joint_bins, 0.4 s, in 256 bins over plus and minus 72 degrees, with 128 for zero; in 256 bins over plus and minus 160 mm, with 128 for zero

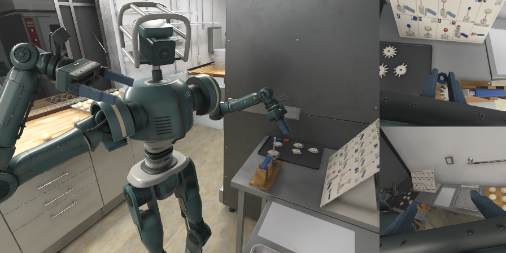R joints 43 78 42 134 -52 87 31, 230 -243 553, 67 64 -37, 67 -74 -8, 110. L joints -37 42 62 122 -110 82 -10, 309 534 193, 61 2 -79, 4 -100 0, 21. Torso joints 488. Base. Camera 721 -463 677, -68 60 -41, 68 73 -5

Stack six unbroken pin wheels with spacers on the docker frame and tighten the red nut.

128 128 128 128 128 128 128 255 123 118 133 143 131 132 126 0 128 128 128 128
